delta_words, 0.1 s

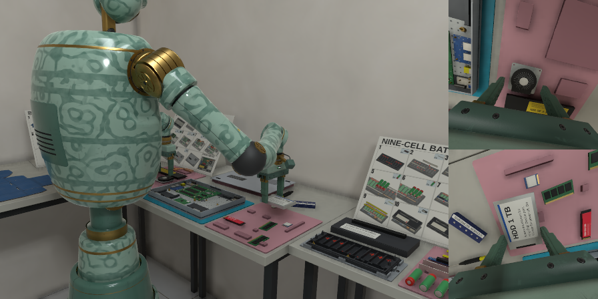R 168 442 1218, 1 100 -1, -72 0 -69, 69. L -252 455 1561, 1 100 1, -71 0 70, 75. Base. Camera 506, 0 22 97, 100 -1 0

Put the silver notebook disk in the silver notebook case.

R left 52 away 8 tipaway 0 close 10 L right 0
